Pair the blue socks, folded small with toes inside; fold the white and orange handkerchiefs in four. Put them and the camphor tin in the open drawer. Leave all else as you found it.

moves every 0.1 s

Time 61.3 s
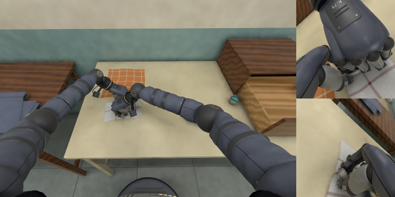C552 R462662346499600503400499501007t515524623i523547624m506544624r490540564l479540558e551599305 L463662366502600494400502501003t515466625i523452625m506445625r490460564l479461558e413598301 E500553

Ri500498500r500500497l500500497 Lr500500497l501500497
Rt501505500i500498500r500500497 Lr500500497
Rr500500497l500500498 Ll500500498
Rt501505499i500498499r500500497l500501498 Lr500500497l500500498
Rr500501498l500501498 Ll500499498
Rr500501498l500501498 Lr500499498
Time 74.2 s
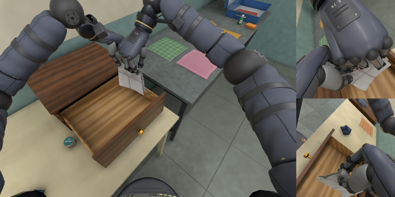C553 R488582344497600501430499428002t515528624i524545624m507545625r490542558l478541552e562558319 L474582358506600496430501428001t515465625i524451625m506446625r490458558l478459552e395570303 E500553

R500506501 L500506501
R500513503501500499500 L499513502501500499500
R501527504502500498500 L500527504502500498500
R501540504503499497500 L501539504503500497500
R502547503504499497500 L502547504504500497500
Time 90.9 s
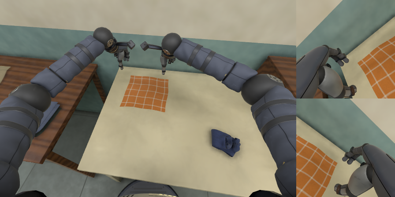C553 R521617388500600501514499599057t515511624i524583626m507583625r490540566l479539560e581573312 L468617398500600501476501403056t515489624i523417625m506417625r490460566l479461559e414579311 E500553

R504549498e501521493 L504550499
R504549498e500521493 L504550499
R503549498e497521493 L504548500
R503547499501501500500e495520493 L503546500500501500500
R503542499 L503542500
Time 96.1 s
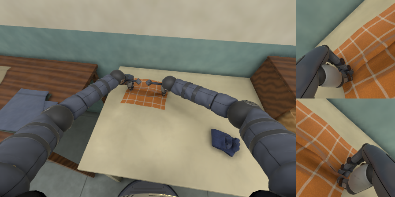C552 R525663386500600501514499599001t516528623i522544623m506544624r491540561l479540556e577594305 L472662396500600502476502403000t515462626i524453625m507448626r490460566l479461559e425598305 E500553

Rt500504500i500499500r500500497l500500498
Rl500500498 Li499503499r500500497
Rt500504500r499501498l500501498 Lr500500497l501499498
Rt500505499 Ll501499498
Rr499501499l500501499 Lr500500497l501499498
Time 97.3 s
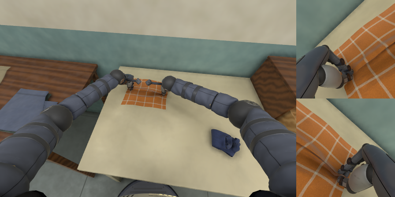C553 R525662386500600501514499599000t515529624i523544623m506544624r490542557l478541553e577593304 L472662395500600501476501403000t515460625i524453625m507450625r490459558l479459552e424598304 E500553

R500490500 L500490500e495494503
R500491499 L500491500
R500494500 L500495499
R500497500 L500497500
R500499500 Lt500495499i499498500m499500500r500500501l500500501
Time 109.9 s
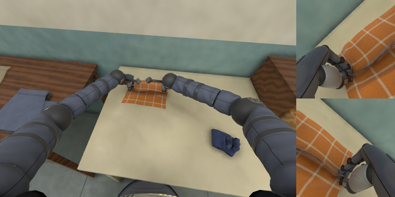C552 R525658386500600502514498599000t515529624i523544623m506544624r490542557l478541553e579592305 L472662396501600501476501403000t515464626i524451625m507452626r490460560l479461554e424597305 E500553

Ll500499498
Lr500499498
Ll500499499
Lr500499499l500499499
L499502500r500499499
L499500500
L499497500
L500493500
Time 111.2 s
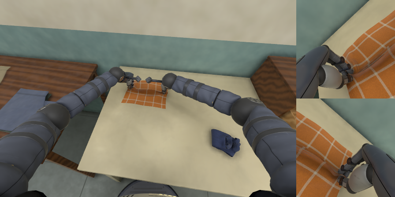C553 R525658386500600502514498599000t515529624i523544623m506544624r490542557l478541553e579592305 L472658395500600501476501403000t515464626i524451625m507452626r490458558l478459552e422596305 E500553

hold
R500493497501500500500 L499492497501500500500
R499483495502500500500 L499482494503500499500
R498468491505500499500 L498469491505500499500
R498456487507500499500 L497457487506500499500e472492493
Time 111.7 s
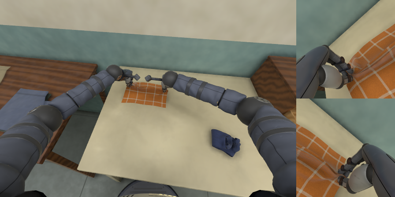C553 R525648383501600507514493599000t515529624i523544623m506544624r490542557l478541553e582590304 L472648393501600507476507403000t515464626i524451625m507452626r490458558l478459552e417596303 E500553

R498450485508500499500 L497450485507500498500e470490492
R498452484507500499500 L498452484507500498500e473491492
R497465484506500499500 L498465484506500498500
R497481484506500499500 L497481483506500499500
R496503477507500499500e508506493 L495503477507500499500
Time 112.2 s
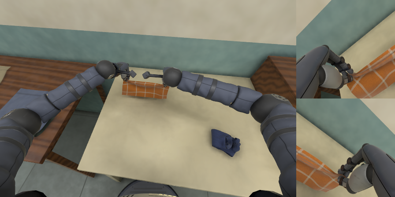C553 R523630375503598520513479597000t515529624i523544623m506544624r490542557l478541553e590585303 L470630384505598520477520405000t515464626i524451625m507452626r490458558l478459552e403593298 E500553

R494521468508500499500e506515488 L494521469508500498500
R493530461509500499500e504523484 L493531461509500497500
R492534457510500499500e502527482 L492533457510500498500
R492534457509500499500e499527482 L493533457509500498500
R493533459507500499500e496525483 L493532460507500498500
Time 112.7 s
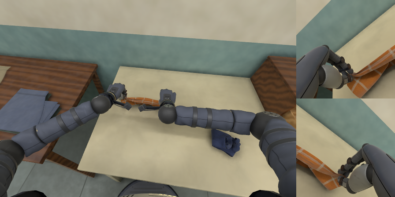C553 R519646354505593537513463592000t515529624i523544623m506544624r490542557l478541553e592597295 L466646363509593536478537410000t515464626i524451625m507452626r490458558l478459552e392605278 E500553

R494531463506500499500e495523484 L494531463506501499500
R494529466505500499500e494521485 L494529466505501499500
R495524472503500499500e493517487 L495524472504500499500
R496519478502500499500e494513490 L496520478
R497513486 L498513486
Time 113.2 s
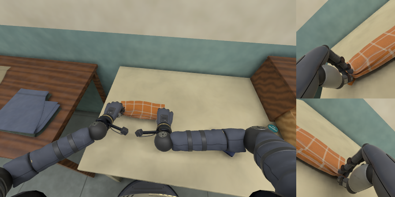C552 R516659339506590543512456589000t515529624i523544623m506544624r490542557l478541553e589607288 L463659348510590542478543412000t515464626i524451625m507452626r490458558l478459552e389611260 E500553

R499508493 L499508493i499504499
R500504498t500504500i501504501m500504500r500499502l501500501 L499504498t500492497i499500500m499501498r500500501l500500501
Rt500502500i502513503m500513501r500499504l500500502 L499503500t500500499i500492501m500492499r500500502l500500503
R500501500t500501501i501516502m500517501r500498507l501498506 Lt500506499i500487500m500486500r500501506l501503504
Ri501518502m500515501r500499506 Lt500507499i501485500m500486500r500500504l501502506
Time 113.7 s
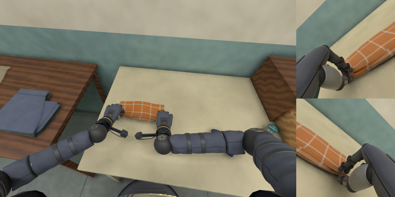C553 R516661337506590543512457589010t515531624i523555626m506558625r490541563l479540557e589609287 L463661347510590542479543412008t515466625i523444627m507442626r490459562l479461556e389612258 E500553

Rr500499505l500499504 Lr499500504
Rt500498500i500506499l500500502 Lt500503500i500495499
Lr500500502
Li500501500m500501500r500501501
R500500500 L500500499m500501500r500501501
R500499497t500498501 L500498497t500502500r500501501
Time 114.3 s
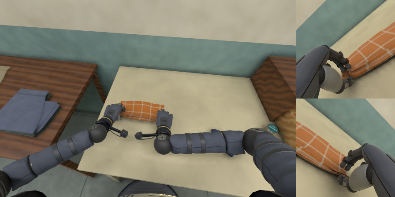C553 R516661337506590543512457589017t515531624i524563625m506564626r490540566l479539560e589609287 L463661347510590542478543412017t515469624i524437625m506437625r490459565l479461559e389612258 E500553

R499495494 L499495495
R498488491499500500500 L498488492499500500500t500501500
R498480490497500501500t500501500 L499480489497500501500t500499500
R498474493494498501500e507489507 L500473491494502501500
R498472498491495501500t500496500i500505501m500505500e509484511 L501472495492505502500t500505500i500494500m500494500
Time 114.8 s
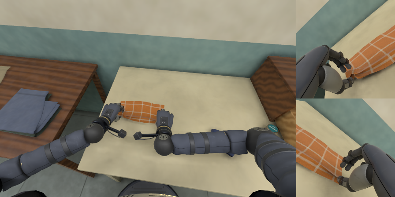C552 R515653333505592539512461591019t515530625i524563625m506564626r490540566l479539560e590607288 L462653342510592538477539411018t515470624i524437625m506437625r490460566l479461559e384607259 E500553

R497479506490491501500t500487500i500514501m500513500e512482510 L503480499491508503500t500514500i500486500m500486500
R496489510490488501500t500479500i500521500m500521500e513481509 L506490500490512504500t500521500i500479500m500479500
R495495512491486501500 L507495502491514504500
R495497513491485500500 L508497502491515504500
R495498514491485500500 L508498501492515504500
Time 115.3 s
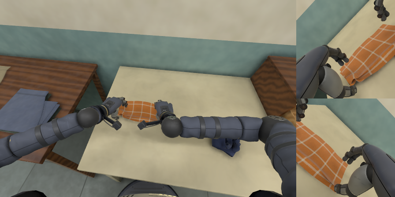C553 R513647337497598522491478597060t515509625i524584625m507585626r490540566l479539560e597597292 L465647342509598520456521413060t515491624i524416625m506416625r490460566l479461559e380597271 E500553

R495499514491485499500 L508498501492515504500
R494499513491484499500 L508499502492515505500
R494498513491484499500 L509499502493516505500
R495499513491485498500e498478514 L508499501493515506500
R494499513491485497500 L509498501493515506500
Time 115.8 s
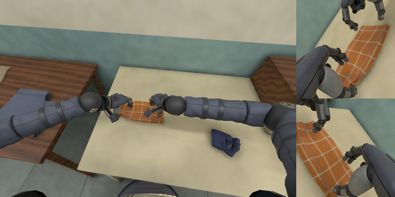C553 R510646344496600503462495592062t515508625i524585625m507585626r490540566l479539560e598586298 L469646342502600504431505428062t515492624i524415625m506415625r490460566l479461559e383589282 E500553

R493498513493485497500 L509498501495516505500
R493498513495484498500 L509499500496516504500
R494499513497483499500 L508499500498516503500
R494499513499483501500 L509499500500517501500
R493499513500483502500 L509499500501518499500
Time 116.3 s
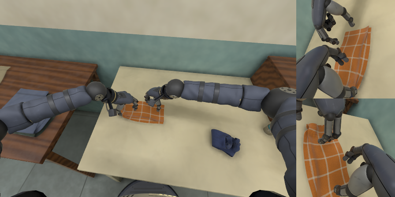C553 R506646351500600495436504577062t515508625i524585625m507585626r490540566l479539560e594578304 L474646342496600499412496452062t515492624i524415625m506415625r490460566l479461559e387586290 E500553

R494499513500482501500 L509499499501518499500
R494498514500482501500 L509499499501518499500e507495510
R493499514500482502500 L508498500501518499500
R494499514500483502500 L508498501501517499500
R494499514501483502500e485500507 L509499500501517498500
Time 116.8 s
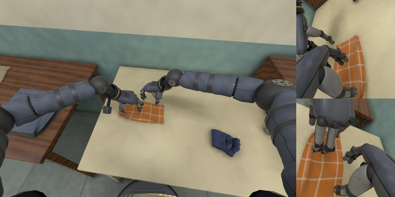C553 R503645359499600494415502552062t515508625i524585625m507585626r490540566l479539560e589575308 L479645342498600502401498483062t515492624i524415625m506415625r490460566l479461559e392584295 E500553

R494499513500482502500 L509499500500518498500
R493499513500482501500 L509500500500518499500
R491502511500483501500 L509502501500516499500
R490506508500486502500 L511506502500514499500
R487513502500490501500 L513513504500509499500
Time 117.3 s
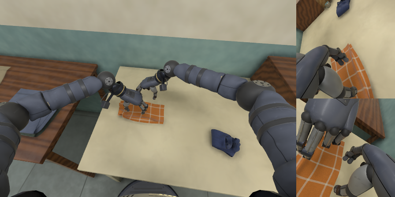C553 R498646365497600493403499524062t515508625i524585625m507585626r490540566l479539560e578579311 L484646342502600502401501514062t515492624i524415625m506415625r490460566l479461559e399586300 E500553

R486518498500495500500 L515518506501505500500
R488516496500498500500 L512517505
R493511497 L508511503
R497505498501500500500 L503505501500500500500
R499502499
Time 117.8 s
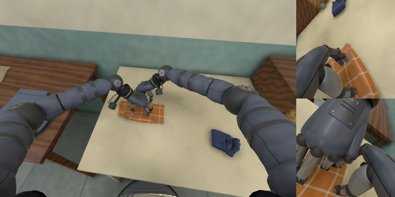C553 R493653364498600493402499519062t515508625i524585625m507585626r490540566l479539560e571584311 L490653344502600503402501519062t515492624i524415625m506415625r490460566l479461559e406590302 E500553

L500500500
hold
L500501500
R499503499 L499504499
R498508498 L498508498
R497514496 L497513497500499500500
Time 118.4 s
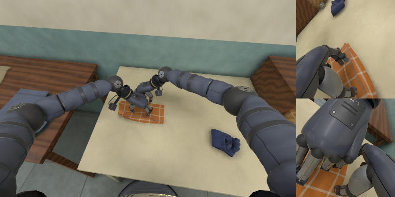C553 R493655364498600493402499519062t515508625i524585625m507585626r490540566l479539560e570585311 L489655344502600503402501519062t515492624i524415625m506415625r490460566l479461559e406591301 E500553

R497517497500499500500 L497517496
R498516498 L498517497
R499513499 L500514499
R500509499 L500509500
R500506499e498500501 L500505499
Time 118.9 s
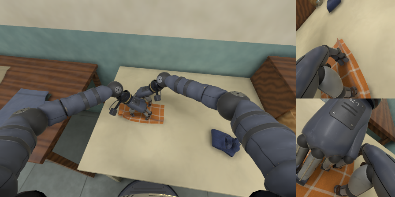C553 R492662363497600493402499518062t515508625i524585625m507585625r490540566l479539560e567589309 L488663343502600503402501518062t515492624i524415625m506415625r490460566l479461559e407595300 E500553

Le500498502
hold
hold
Rt500505500i500495500m500495500 Lt501493500i500505500m500505500
hold
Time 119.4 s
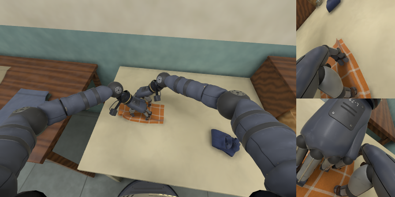C552 R492662363498600494402499518062t515508625i524584625m506584625r490540566l479539560e567588310 L488663343502600503402501518061t514492624i524416625m506416625r490460566l479461559e407594301 E500553

Ri500495500m500495500 Li500505500m500505500
Rt500505500i500495500m500495500 Lt501495500i500505500m500505500
Ri500495500m500495500 Lt501495500i500505500m500505500
Ri500495500m500495500 Li500505500m500505500
Rt500505500i500495500m500495500 Lt500495500i500505500m500505500
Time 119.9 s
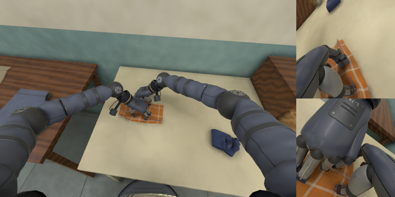C552 R492662363498600494402499518050t515511624i524576625m506577625r490540566l479539560e567588310 L488662343502600503402501518047t515486624i524422625m506424625r490460566l479461559e407594301 E500553

Ri500495500m500495500 Li500505500m500505500
Rt500505500i500495500m500495500 Lt500496500i500505500m500505500
R501503500t500505500i500495500m500495500 Lt501496500i500505500m500505500
Rt500506500i500495500m500495500 Lt501496500i500505500m500505500
Ri500495500m500496500 Lt501496500i500505500m500505500
